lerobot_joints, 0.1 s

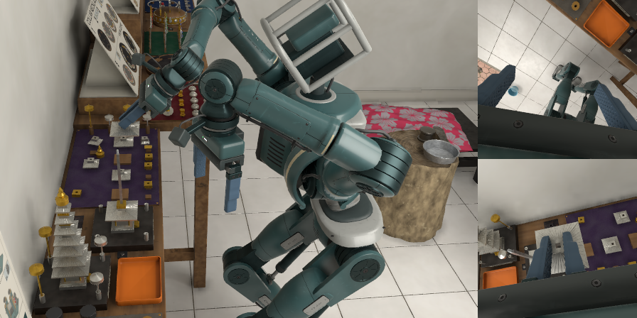R joints 139 10 -110 98 -89 71 88, 499 15 273, 71 -1 -70, -1 -100 0, 17. L joints 3 127 27 97 -49 109 -136, 323 383 337, 2 3 -100, 37 -93 -2, 110. Torso joints 266. Base. Camera 423 1172 923, -15 -82 -55, -99 14 6
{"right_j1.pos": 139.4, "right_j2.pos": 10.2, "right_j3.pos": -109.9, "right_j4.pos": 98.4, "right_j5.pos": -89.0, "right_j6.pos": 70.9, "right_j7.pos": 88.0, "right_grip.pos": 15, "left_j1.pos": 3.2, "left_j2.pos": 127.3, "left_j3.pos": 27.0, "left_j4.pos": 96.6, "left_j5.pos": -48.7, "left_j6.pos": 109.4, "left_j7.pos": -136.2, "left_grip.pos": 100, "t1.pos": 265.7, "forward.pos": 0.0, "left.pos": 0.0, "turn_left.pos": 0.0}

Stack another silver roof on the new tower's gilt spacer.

{"right_j1.pos": 138.1, "right_j2.pos": 2.0, "right_j3.pos": -108.2, "right_j4.pos": 89.5, "right_j5.pos": -87.4, "right_j6.pos": 72.3, "right_j7.pos": 87.3, "right_grip.pos": 0, "left_j1.pos": 3.2, "left_j2.pos": 127.2, "left_j3.pos": 26.9, "left_j4.pos": 96.7, "left_j5.pos": -48.7, "left_j6.pos": 109.3, "left_j7.pos": -136.2, "left_grip.pos": 100, "t1.pos": 266.6, "forward.pos": 0.1, "left.pos": 0.1, "turn_left.pos": 0.0}
